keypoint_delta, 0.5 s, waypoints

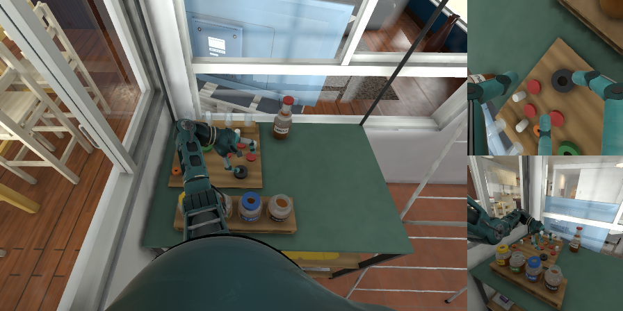R 25 685 474, 48 87 7, -86 49 -13, 85, tips 0 -51 152, 44 26 152, -44 25 152. Base. Head -8 55. Camera 819, 0 82 57, 100 0 0

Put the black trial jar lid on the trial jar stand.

R503564501503498499495501499t500501500i500500500m501500500 B500500500 E501500
